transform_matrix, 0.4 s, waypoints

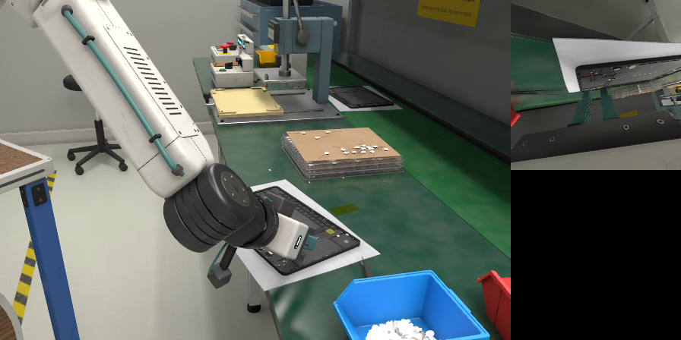R 412 -775 36, 81 -12 -58, 14 99 0, 18. Camera -113 -1045 418, 75 51 -41, 56 -83 0
matrix: -0.573 0.142 0.807 0.412 0.080 0.990 -0.117 -0.775 -0.815 -0.003 -0.579 0.036; gripper: 0.018

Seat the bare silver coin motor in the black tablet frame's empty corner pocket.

matrix: -0.433 0.273 0.859 0.412 0.122 0.962 -0.244 -0.773 -0.893 -0.001 -0.450 0.030
